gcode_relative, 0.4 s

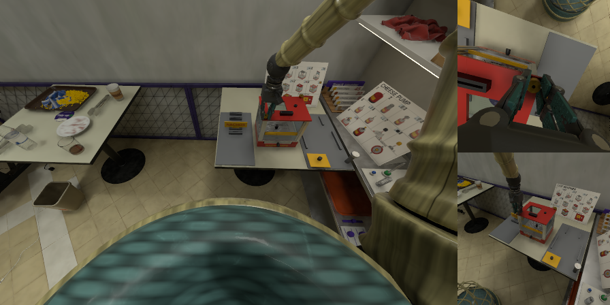R 726 -177 258, -1 1 -100, 2 100 1, 21. Base. Camera 123 0 767, 58 1 -81, 1 -100 0

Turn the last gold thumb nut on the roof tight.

G91 G1 X0.0 Y0.0 Z0.0 A-0.3 B-0.2 C-47.2 S15.6
